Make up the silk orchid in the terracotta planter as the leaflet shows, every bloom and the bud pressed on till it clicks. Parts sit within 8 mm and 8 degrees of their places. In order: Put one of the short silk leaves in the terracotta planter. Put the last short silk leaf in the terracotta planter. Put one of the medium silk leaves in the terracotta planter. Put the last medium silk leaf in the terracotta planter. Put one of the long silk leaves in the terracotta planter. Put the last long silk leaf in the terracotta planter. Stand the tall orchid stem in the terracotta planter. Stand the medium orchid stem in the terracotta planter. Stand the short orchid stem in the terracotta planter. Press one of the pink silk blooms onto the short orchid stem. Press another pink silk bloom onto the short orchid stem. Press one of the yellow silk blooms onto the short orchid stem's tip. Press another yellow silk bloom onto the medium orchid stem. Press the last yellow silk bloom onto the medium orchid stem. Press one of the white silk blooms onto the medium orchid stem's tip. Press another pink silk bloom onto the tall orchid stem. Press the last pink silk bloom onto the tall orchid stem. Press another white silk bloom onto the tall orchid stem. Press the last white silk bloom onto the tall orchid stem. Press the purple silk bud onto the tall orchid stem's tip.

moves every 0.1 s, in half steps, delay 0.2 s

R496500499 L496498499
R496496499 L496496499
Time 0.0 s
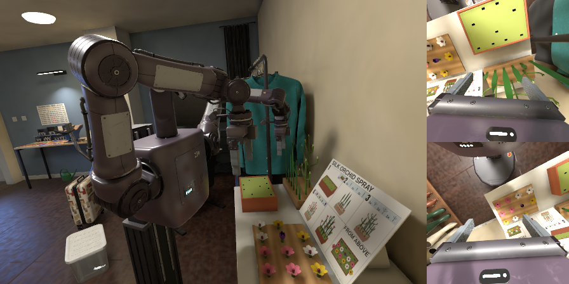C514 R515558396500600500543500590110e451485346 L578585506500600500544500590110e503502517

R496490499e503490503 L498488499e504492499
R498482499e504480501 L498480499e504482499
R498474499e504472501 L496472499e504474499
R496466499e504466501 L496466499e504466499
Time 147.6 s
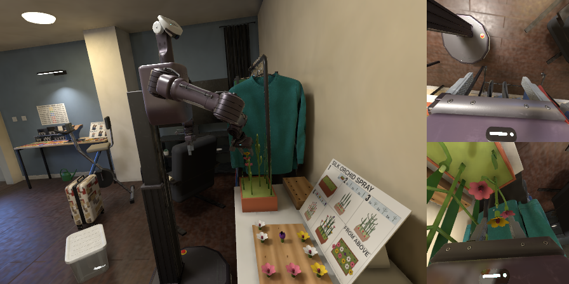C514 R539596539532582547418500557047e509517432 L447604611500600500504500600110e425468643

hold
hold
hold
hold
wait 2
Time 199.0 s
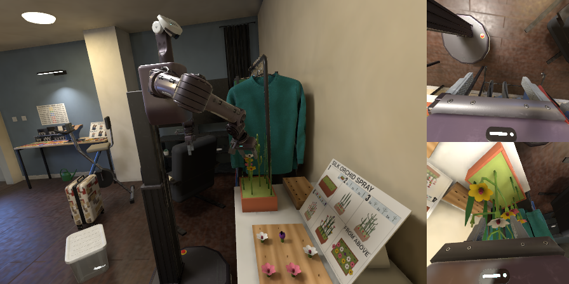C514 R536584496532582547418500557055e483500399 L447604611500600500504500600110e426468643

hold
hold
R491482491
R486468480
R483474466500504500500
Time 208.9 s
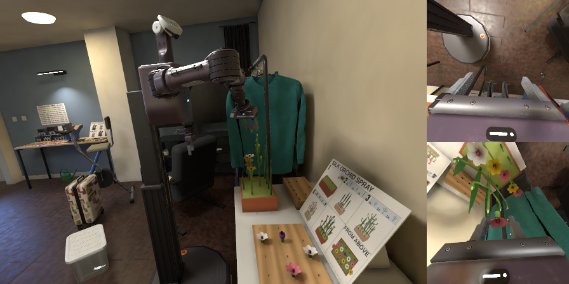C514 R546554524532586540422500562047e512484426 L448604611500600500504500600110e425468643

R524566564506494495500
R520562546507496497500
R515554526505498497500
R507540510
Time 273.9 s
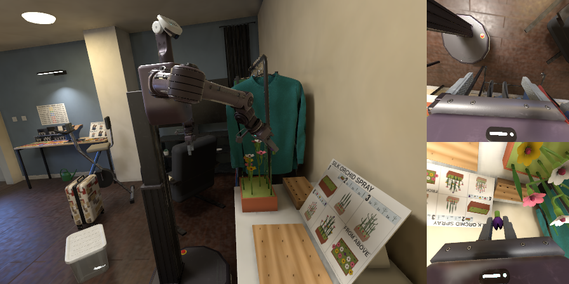C514 R560563476558579519469500595022e483493398 L447604611500600500504500600110e425468643

R488442586500484500500e560470542
R480456592499484503500 Le503500501
R473472595497484504500
R472488594497486504500
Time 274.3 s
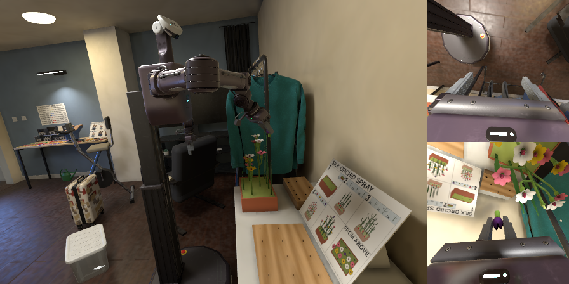C514 R558550495555580526457500591022e497486407 L447604611500600500504500600110e425468643

R471502583499488503500
R475508563499490503500
R479514539499492503500
R486518518
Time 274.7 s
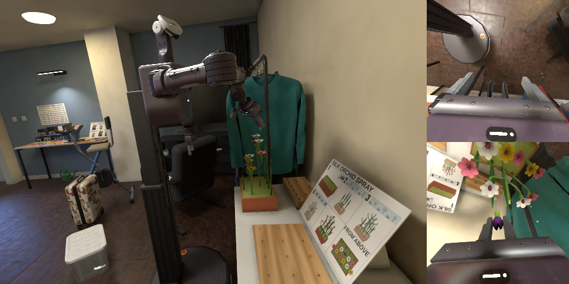C514 R553550512550581529450501586022e508486420 L448604611500600500504500600110e426468643

R493518503
R497510499
hold
hold
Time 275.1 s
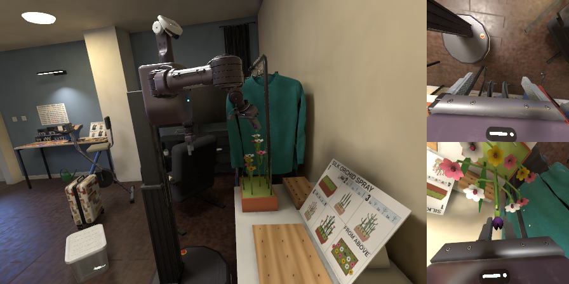C514 R551553516549582530448500585022e510488422 L447604611500600500504500600110e426468643

hold
hold
hold
hold
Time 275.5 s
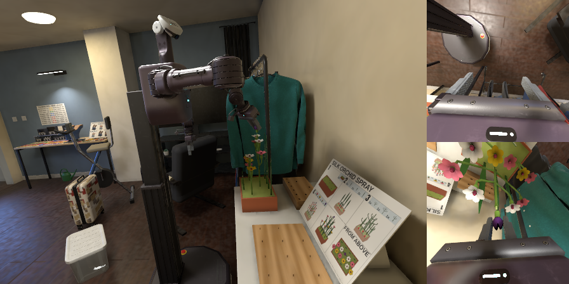C514 R551553516549582530448500585022e510488422 L447604611500600500504500600110e426468643

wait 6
R497498495
hold
hold
hold
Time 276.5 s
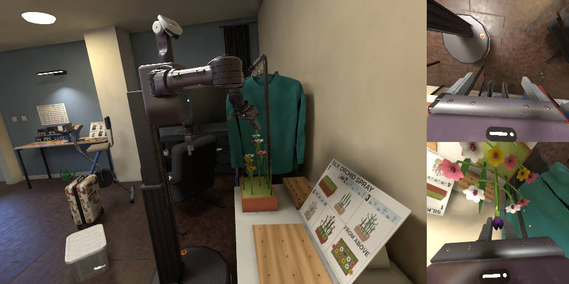C514 R551553516549582530448500585022e510488421 L447604611500600500504500600110e426468643

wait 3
R496502497
R496504497
R497504499
R497502499
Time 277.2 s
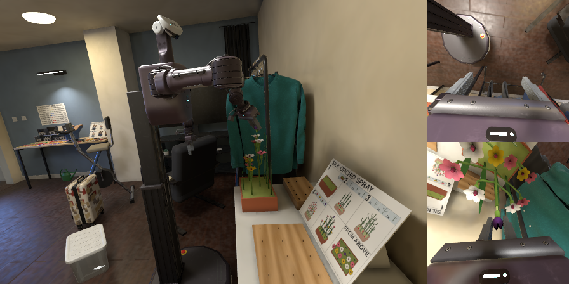C514 R551554516549582530448500585022e510488421 L447604611500600500504500600110e426468643

R497502499
R496504497
R496504497
R496504497
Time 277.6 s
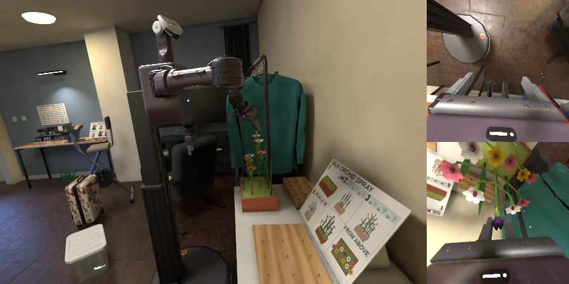C514 R551555516549582530448500585022e510488422 L447604611500600500504500600110e426468643

R499506498
R499504498
R496502497
R496500497
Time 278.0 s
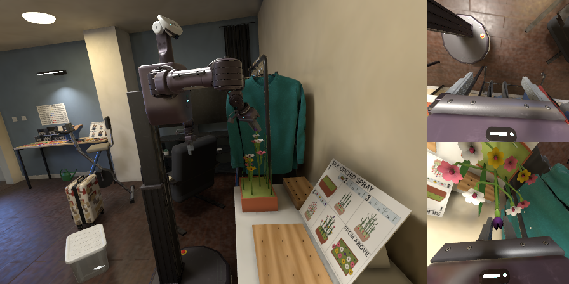C514 R551556516549582530448500585022e510489422 L447604611500600500504500600110e426468643

hold
hold
R496504497502500499500
R496510497504500498500
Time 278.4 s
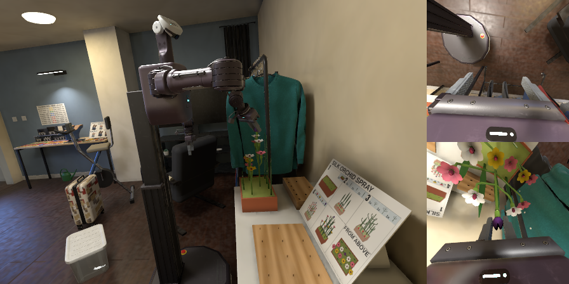C514 R551556516549582530448500585022e510489421 L447604611500600500504500600110e426468643

R498512496
R496514495503500501500
R496518495
R498520496
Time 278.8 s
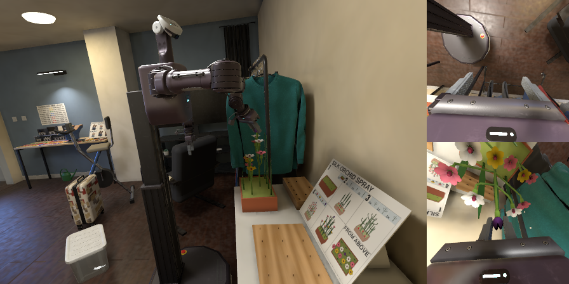C514 R551557516550580532448499585022e508491420 L447604611500600500504500600110e426468643

R498520496
R497518495
R497510495
R497502495
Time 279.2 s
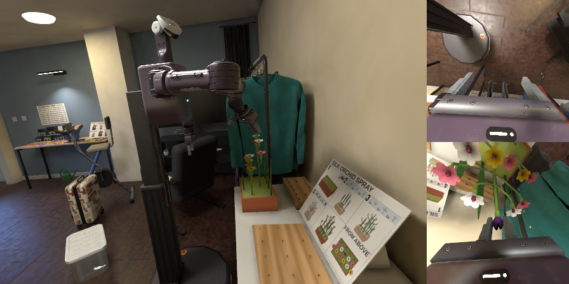C514 R551558516550580532448498585022e508491419 L447604611500600500504500600110e426468643

R498496496
R496490497
R495488498
R495492498497500499500
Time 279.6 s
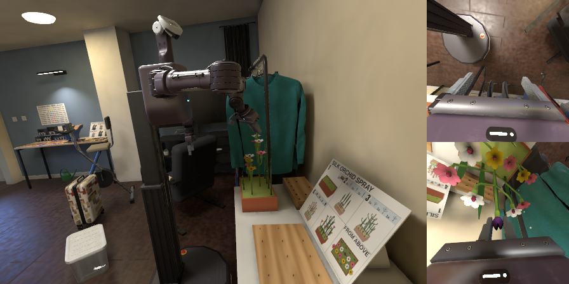C514 R551557516549581532448498585022e508491420 L448604611500600500504500600110e426468643

R496496497e506492504
Re504490503
hold
hold
